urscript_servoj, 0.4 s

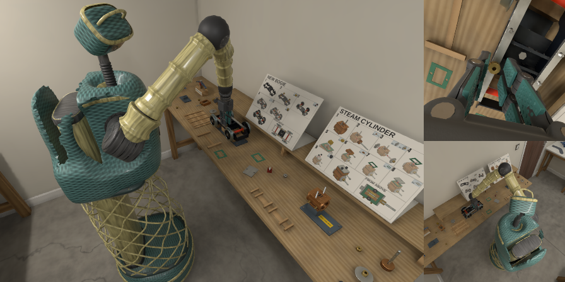R joints 133 -8 42 105 -41 -41 140, 605 175 125, 1 -1 -100, 94 34 1, 24. Torso joints 725. Base. Camera 226 -985 883, 19 78 -60, 96 -26 -4
servoj([2.3221, -0.1364, 0.7375, 1.8358, -0.7220, -0.7117, 2.4350])
rq_move(201)
set_torso([0.725])
set_base([0.000, 0.000, 0.0000])

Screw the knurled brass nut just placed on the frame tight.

servoj([2.2030, -0.0260, 0.8648, 1.8314, -0.9581, -0.8499, 1.7238])
set_base([0.000, 0.000, -0.0002])
